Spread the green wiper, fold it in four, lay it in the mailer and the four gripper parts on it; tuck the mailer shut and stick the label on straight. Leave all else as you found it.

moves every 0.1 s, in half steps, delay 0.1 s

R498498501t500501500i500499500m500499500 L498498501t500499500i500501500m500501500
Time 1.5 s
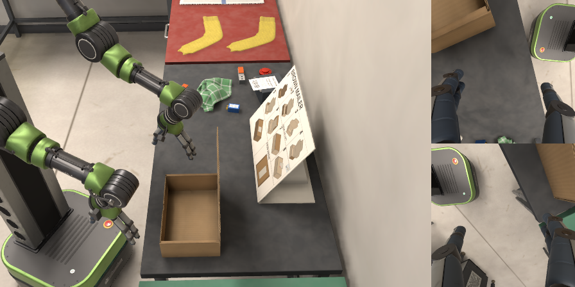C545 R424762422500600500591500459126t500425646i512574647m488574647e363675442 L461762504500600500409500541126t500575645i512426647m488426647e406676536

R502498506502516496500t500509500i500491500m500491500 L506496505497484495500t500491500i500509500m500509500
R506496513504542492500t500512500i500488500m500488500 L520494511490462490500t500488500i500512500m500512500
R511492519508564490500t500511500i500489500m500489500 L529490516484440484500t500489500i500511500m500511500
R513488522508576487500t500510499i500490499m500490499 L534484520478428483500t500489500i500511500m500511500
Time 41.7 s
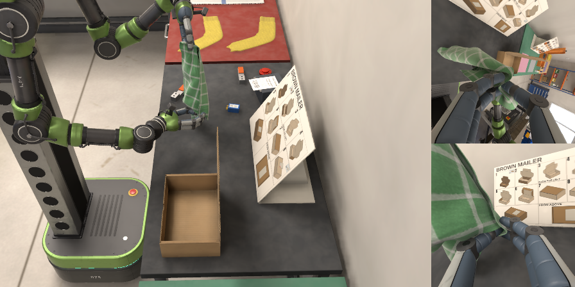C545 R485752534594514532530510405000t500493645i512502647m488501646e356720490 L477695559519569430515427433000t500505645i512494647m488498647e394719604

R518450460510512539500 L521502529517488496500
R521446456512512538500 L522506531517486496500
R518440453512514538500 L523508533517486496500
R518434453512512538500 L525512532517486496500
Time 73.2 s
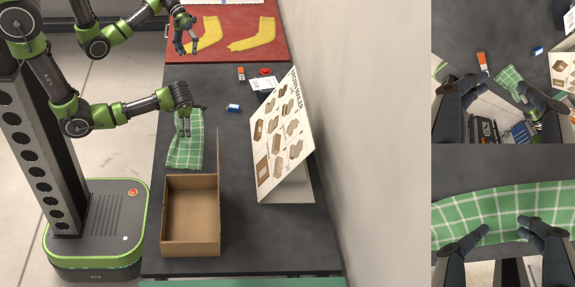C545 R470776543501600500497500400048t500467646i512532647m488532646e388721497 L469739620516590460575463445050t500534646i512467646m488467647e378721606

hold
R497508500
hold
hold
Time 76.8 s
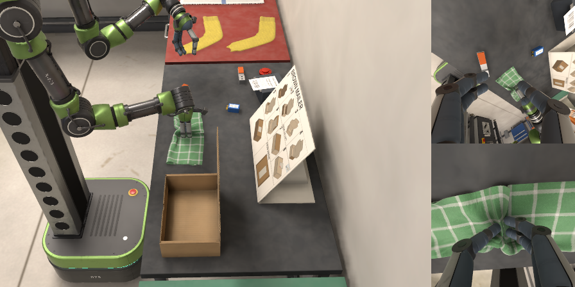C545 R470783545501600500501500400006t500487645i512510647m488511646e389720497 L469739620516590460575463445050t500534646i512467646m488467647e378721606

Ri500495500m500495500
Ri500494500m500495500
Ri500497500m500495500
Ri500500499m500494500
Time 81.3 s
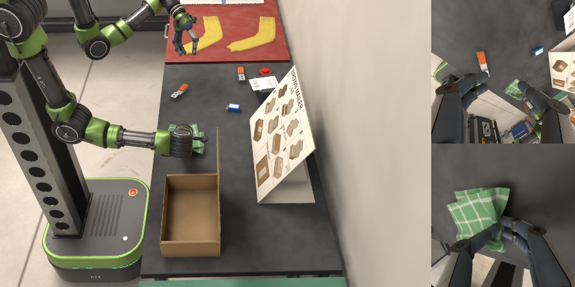C545 R470780519499593537502537407000t500487644i512505646m488504645e387721491 L469739620516591461575463445050t500534646i512467646m488467647e378721606

hold
Rt500494501i500508501m500508501
Ri500502500m500502500
hold
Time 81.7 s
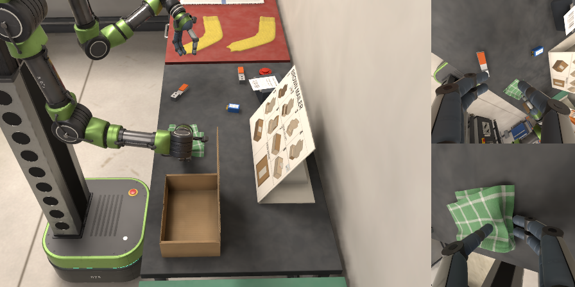C545 R470780519498593537502537407035t500474646i512525647m488525646e387721491 L469739620516591461575463445050t500534646i512467646m488467647e378721606

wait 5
R499498498t500496500i500504500m500504500
R499486488
R499472481499500498500
R498460484490500497500
R498454494483502493500
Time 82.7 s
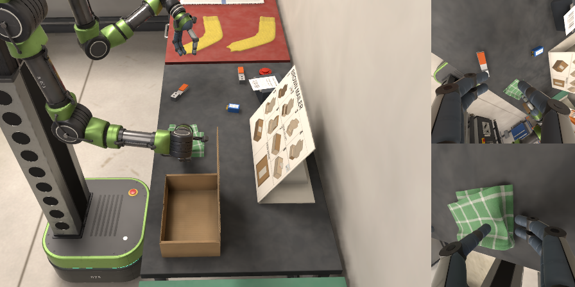C545 R470779518499593537502537407041t500470646i512529647m488528646e387721490 L469739620516591460575463445050t500534646i512467646m488467647e378721606

R497452507473502490500
R498450514468502486500
R495450518465502485500
R495450518465502485500
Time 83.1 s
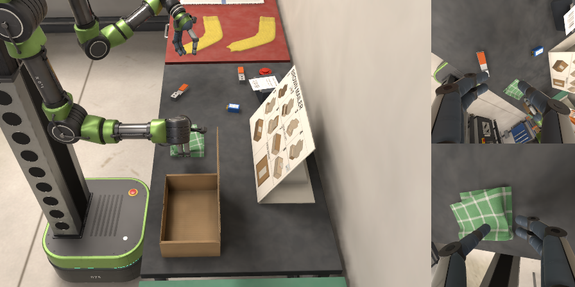C545 R470771518504597525503525403042t500470646i512529647m488529646e383721491 L469739620516591461575463445050t500534646i512467646m488467647e378721606

R495450518465504485500
R497452517468504486500
R499464513477502492500
hold
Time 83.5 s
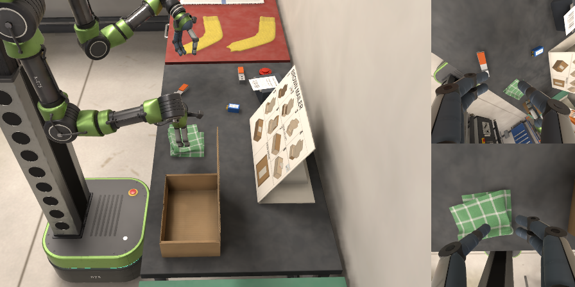C545 R470764520512599505502505400042t500469646i512529647m488529646e379722492 L469739620516591460575463445050t500534646i512467646m488467647e378721606

R498494501496500498500
hold
hold
R497498500500500500500
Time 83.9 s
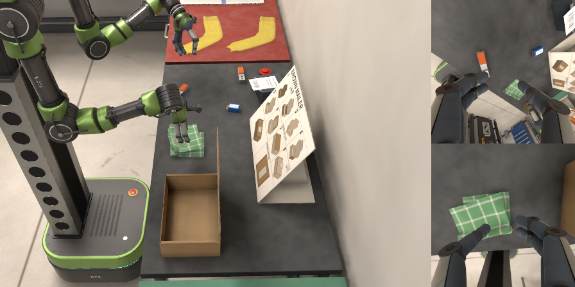C545 R470761521514599500502500400042t500469646i512529647m488529646e379722492 L469740620516591460575463445050t500534646i512467646m488467647e378721606

R499488488500504500500t500496500i500504500m500504500 L498510472503506498500t500498499i500501500m500502499
R502468472503512500500 L500528427511516495500t500492498i500506499m500507498
R506458442506524501500 L500546382519524492500t500497500i500502500m500503500
R508464411509536499500 L501554355525530490500t500491499i500507499m500507499
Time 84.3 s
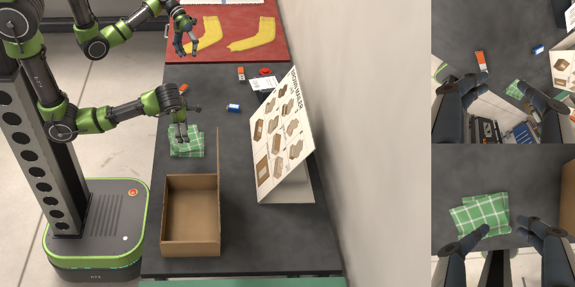C545 R471760520514599500500500400047t500467646i512531647m488531646e378722492 L469741617515591462573463442046t500532645i512468646m488469646e377722605

R511472387512544499500 L499558346525532487500t500502501i500500501m500499501
R512476374512550499500 L500558344525532487500
R513472373512552499500 L500558344524532488500
R513466373510552498500 L500556344524534488500i500499500
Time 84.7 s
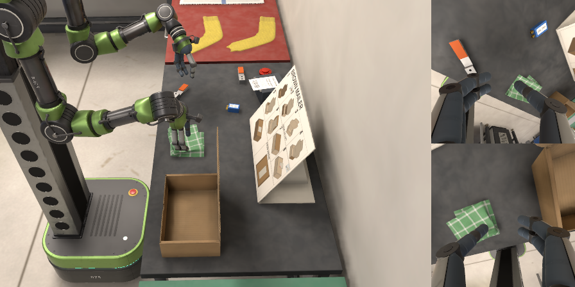C545 R472754503514599503478506403050t500466646i512533647m488532646e377722492 L469751593515595472560469426040t500529645i512471647m488472646e369722601

R511468397509544499500 L500554344522534487500
R506478435 L499550342524534486500
L499546339524534486500
R499496491499504498500 L499542339525534487500
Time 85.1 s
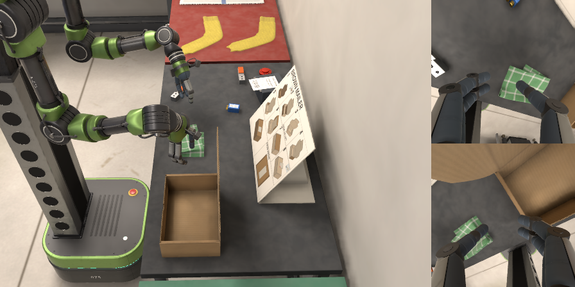C545 R475749486516599505454512412050t500466646i512533647m488532646e378722491 L470760567517597483543478412043t500531645i512470647m488471647e368722603

L501540338525534487500
L501538338524534486500
L500544344522534487500
L500554354521532488500
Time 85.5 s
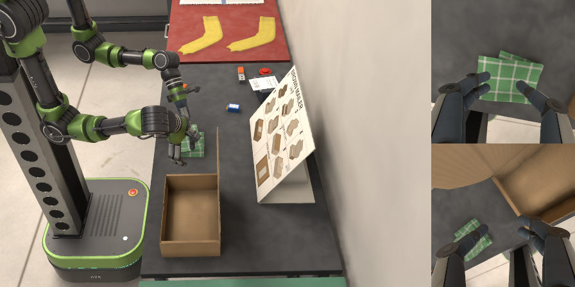C545 R475749485517599505452512413050t500466646i512533647m488532646e378722491 L471767542522597495524489403043t500531645i512470647m488471647e377722600

L499564381516526491500
L500568420511518495500
L499558457
hold
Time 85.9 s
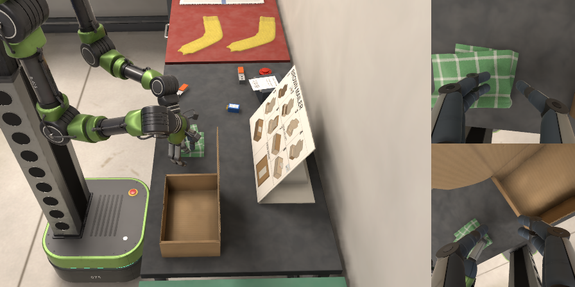C545 R475749484517598505452512413050t500466646i512533647m488532646e378722491 L471777521527596502508499400043t500531645i512470647m488471647e387720591

L498516497
L498502501499500498500
L498500501
hold
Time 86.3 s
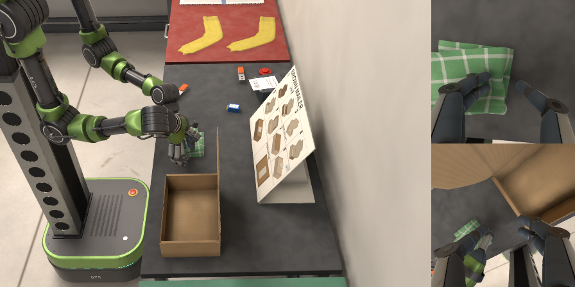C545 R475749485517598505452512413050t500466646i512533647m488532646e378722491 L471781519527596502506500400043t500531645i512470647m488470647e388720590

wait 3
R498498504
Lm500499500
hold
hold
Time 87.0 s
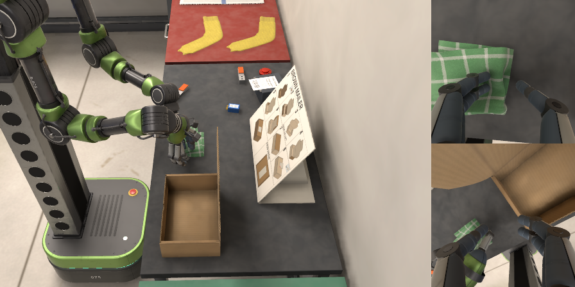C545 R475749485517598505453512413050t500466646i512533647m488532646e378722491 L471782519527596502506500400043t500531645i512470647m488470647e388720590

hold
L498500501
Lt500496500i500504500m500504500
Lt500495500i500505500m500505500
Li500505500
Lt500495500i500505500m500505500
Lt500495500i500505500m500505500
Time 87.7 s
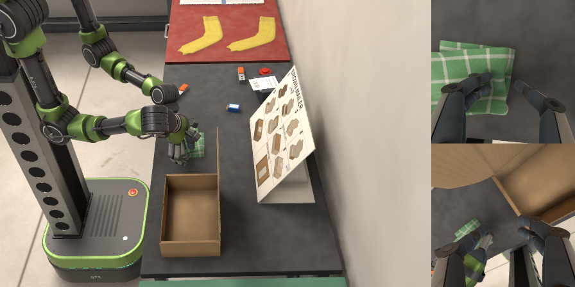C545 R475749485517598505453512413050t500466646i512533647m488532646e378722491 L471782519527596502506500400036t500527645i512474647m488473646e388720590

Li500505500
Lt500495500i500505500m500505500
Lt500495500i500505500m500504500
Li500505500m500504500
